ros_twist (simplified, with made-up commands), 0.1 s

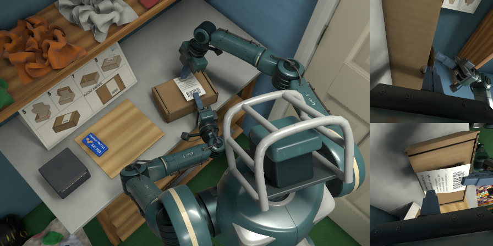R 605 -32 106, -2 34 -94, -100 -8 0, 0. L 518 -42 81, 99 -10 1, 0 1 100, 0. Base. Camera -180 341 1360, 42 -21 -88, -39 -92 3

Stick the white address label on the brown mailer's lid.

right_twist: {linear: {x: -0.004, y: 0.000, z: -0.077}, angular: {x: 0.00, y: 0.00, z: 0.00}}
right_gripper: {position: 0.000}
left_twist: {linear: {x: 0.000, y: 0.000, z: 0.000}, angular: {x: 0.00, y: 0.00, z: 0.00}}
left_gripper: {position: 0.000}
cmd_vel: {linear: {x: 0.000, y: 0.000}, angular: {z: 0.00}}
